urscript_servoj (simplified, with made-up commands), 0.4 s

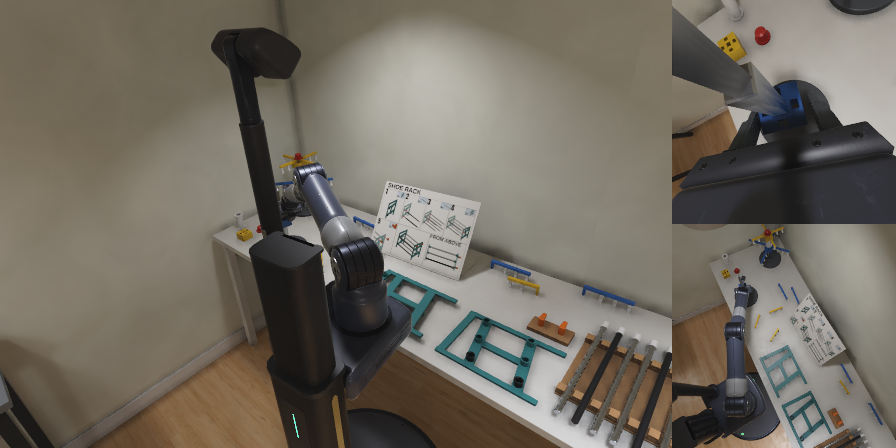R joints -59 79 35 16 30 -24, 435 687 140, 19 58 -79, 95 -31 0, 67. Torso joints 567. Base. Camera -598 -523 960, 66 58 -48, 62 -78 -10
servoj([-1.0323, 1.3783, 0.6070, 0.2733, 0.5252, -0.4129])
rq_move(99)
set_torso([0.567])
set_base([0.000, 0.000, 0.0000])

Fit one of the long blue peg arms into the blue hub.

servoj([-1.0146, 1.1944, 0.8610, 0.2695, 0.4691, -0.3953])
set_base([0.000, 0.000, 0.0003])
